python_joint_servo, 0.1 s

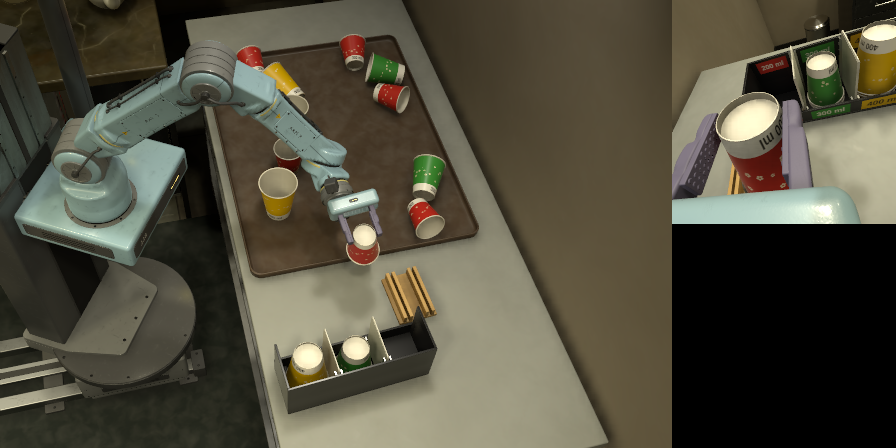R joints -9 41 6 102 -129 86 -57, 675 -33 1043, 57 -80 -18, -82 -57 -8, 50. Torso joints 525. Base. Camera 831 -904 2335, -12 56 -82, 96 29 5
arm.servo_j([-0.157, 0.723, 0.111, 1.788, -2.244, 1.493, -0.992])
arm.gripper.move(0.050)
torso.move(0.525)
base.move(0.000, 0.000, 0.000)

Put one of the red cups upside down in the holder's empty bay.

arm.servo_j([-0.126, 0.833, 0.021, 1.629, -2.357, 1.488, -1.049])
